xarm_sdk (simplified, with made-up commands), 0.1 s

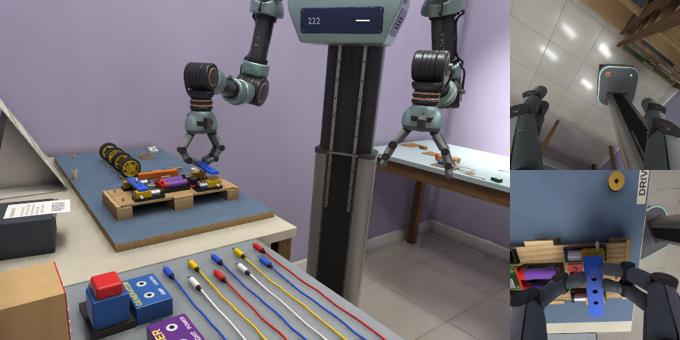R 387 -280 100, 0 0 -100, -87 49 0, 18, tips 0 -19 130, 12 16 131, -12 16 131. L 257 253 147, 0 0 -100, 0 -100 0, 126, tips 0 75 145, 12 -74 147, -12 -74 147. Base. Camera 1267 310 379, -87 -42 -27, -44 90 4
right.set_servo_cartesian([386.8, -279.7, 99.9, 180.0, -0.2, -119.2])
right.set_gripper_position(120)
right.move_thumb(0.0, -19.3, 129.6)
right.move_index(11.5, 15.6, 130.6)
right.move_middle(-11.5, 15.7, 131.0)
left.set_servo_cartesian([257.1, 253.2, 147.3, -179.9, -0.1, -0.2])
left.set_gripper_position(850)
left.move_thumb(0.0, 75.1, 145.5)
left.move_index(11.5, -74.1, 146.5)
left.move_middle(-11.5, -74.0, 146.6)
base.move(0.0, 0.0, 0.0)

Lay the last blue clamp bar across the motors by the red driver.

right.set_servo_cartesian([387.8, -279.4, 98.2, 179.4, 1.2, -119.7])
right.set_gripper_position(22)
right.move_thumb(0.0, -15.4, 127.6)
right.move_index(11.5, 11.9, 128.9)
right.move_middle(-11.5, 14.0, 130.1)
left.set_servo_cartesian([256.9, 253.7, 147.3, -179.9, -0.1, -0.2])
base.move(0.1, 0.1, 0.0)
